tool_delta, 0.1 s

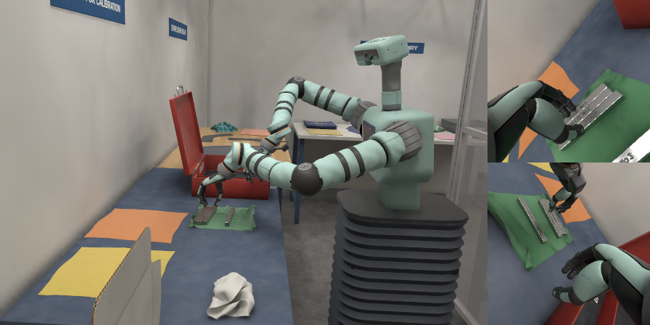R 61 429 1570, 8 100 1, -97 8 -21, 24, tips 13 21 104, 18 58 105, 3 58 105. L -94 474 1416, 0 100 0, 99 0 -14, 23, tips 12 -21 104, 18 -57 106, 3 -57 105. Base. Camera 528, 1 23 97, 100 -4 0

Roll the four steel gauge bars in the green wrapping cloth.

R500500500500500500501t500500500i500500500m500500500 L500489500500500502506t501502501i500498500m500498500 B500500500
